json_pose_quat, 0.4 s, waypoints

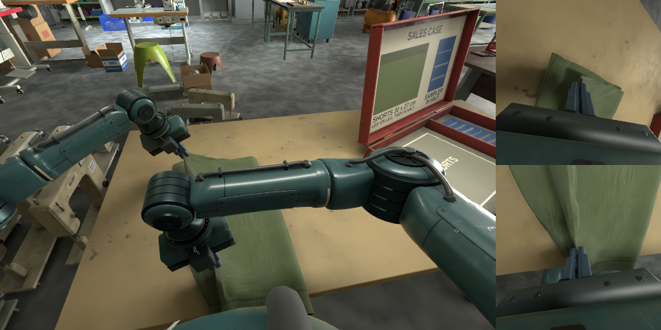R 300 107 67, 9 -14 -99, 48 -86 17, 2. L 594 271 86, 39 -17 -90, 45 -82 35, 3. Base. Head 8 42. Camera 112 11 500, 74 10 -67, 14 -99 0
{"right": {"position": [0.300, 0.107, 0.067], "rotation": [0.080, 0.965, 0.248, 0.025], "gripper": 0.002}, "left": {"position": [0.594, 0.271, 0.086], "rotation": [0.139, 0.939, 0.262, 0.171], "gripper": 0.003}, "base": [0.000, 0.000, 0.000], "head": [0.139, 0.732]}

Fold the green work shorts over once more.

{"right": {"position": [0.298, 0.119, 0.046], "rotation": [0.105, 0.960, 0.256, 0.030], "gripper": 0.000}, "left": {"position": [0.590, 0.290, 0.051], "rotation": [0.181, 0.927, 0.274, 0.181], "gripper": 0.001}}
